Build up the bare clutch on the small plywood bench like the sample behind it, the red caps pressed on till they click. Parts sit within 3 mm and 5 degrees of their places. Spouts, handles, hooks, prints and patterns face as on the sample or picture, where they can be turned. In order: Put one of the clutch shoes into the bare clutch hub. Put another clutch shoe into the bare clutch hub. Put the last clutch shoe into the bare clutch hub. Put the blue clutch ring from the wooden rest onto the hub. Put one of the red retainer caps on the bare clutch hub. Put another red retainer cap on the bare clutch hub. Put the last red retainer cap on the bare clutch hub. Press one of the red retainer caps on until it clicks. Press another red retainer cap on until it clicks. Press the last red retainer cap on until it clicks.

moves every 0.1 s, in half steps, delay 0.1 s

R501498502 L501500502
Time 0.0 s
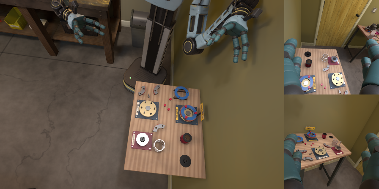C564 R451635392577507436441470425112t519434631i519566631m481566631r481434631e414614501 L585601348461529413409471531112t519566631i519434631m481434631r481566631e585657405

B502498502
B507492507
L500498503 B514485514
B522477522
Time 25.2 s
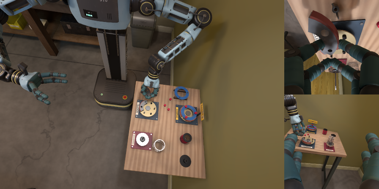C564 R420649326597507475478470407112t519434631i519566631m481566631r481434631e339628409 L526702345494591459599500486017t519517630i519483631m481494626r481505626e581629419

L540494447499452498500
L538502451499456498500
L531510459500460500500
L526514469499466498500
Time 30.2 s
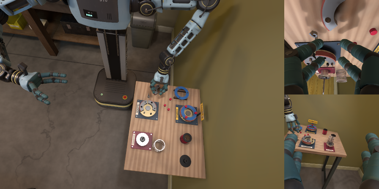C564 R420649326597507475478470407112t519434631i519566631m481566631r481434631e339628409 L540707362490591459597500476027t519521631i519479631m481479631r481521631e580599421

L506524570498534501500
L501528546500528500500
L496528527500520500500
L496520511500512500500
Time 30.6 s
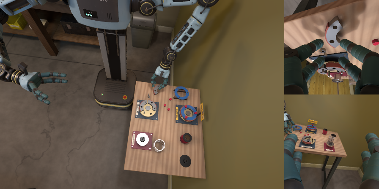C564 R420649326597507475478470407112t519434631i519566631m481566631r481434631e339628409 L541712370483590461591500459027t519521631i519479631m481479631r481521631e580599423

L497510505500506500500
hold
hold
hold
L496506493500502500500t500503500i500497500m500497500r500503500
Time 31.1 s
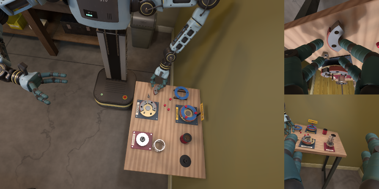C564 R420649326597507475478470407112t519434631i519566631m481566631r481434631e339628409 L540713371482590462590500457027t519521631i519479631m481479631r481521631e581600422

L493516482
L491524479t500502500
L492530481500502500500
L493526488
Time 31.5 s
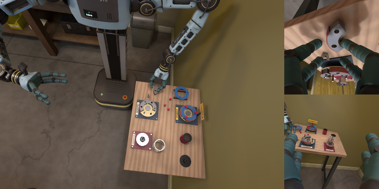C564 R420649326597507475478470407112t519434631i519566631m481566631r481434631e339628409 L539716368481591462590500456032t519524631i519476631m481477631r481524631e581604420

L495520494
L499512498
hold
hold
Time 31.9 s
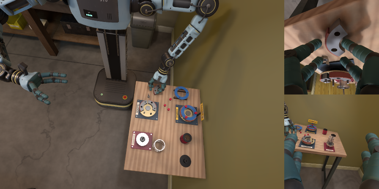C564 R420649326597507475478470407112t519434631i519566631m481566631r481434631e339628409 L539719367481591462590500456032t519524631i519476631m481476631r481524631e582608420

hold
hold
Lt500488500i500511500m500512500r500488500
hold
Lt500489500i500512500m500511500r500489500
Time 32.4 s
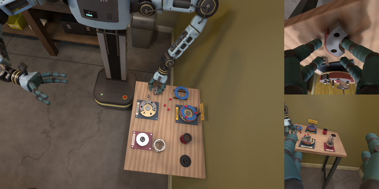C564 R420649326597507475478470407112t519434631i519566631m481566631r481434631e339628409 L539719367481591462590500456029t519522631i519477631m481478631r481523631e582608420

Lt500497498i500508497m500506497r500494497
Lt500488494i500521490m500516491r500484491
Lt500481489i500531482m500524484r500476484
L500492503500498500500t500480489r500478486
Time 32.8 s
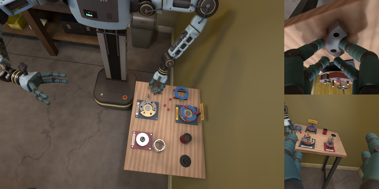C564 R420649326597507475478470407112t519434631i519566631m481566631r481434631e339628409 L539719367481591462590500456018t519517631i519482631m481494627r481507627e582608420

L500482503500496500500t500480490i500530483r500482489
L498472501500490500500m500517489
L499466498499480498500i500531483
L499462493499470498500
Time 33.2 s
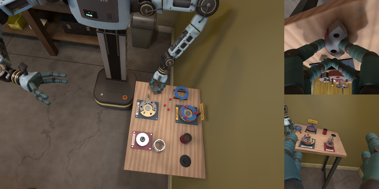C564 R420649326597507475478470407112t519434631i519566631m481566631r481434631e339628409 L539718367482591462591501457017t519516630i519483631m481495626r481505626e582606420

L499460486500460500500
L497460477500452500500
L494460471500450500500
L492464465500448500500
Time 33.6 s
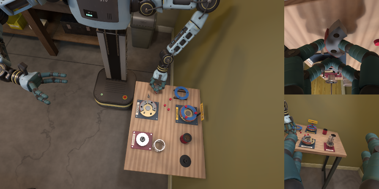C564 R420649326597507475478470407112t519434631i519566631m481566631r481434631e339628409 L539711364490591459597500476017t519516630i519483631m481495626r481505626e581604421

L491468464500448500500
L491472461500448500500
L490476459500448500500
L490478456500448500500
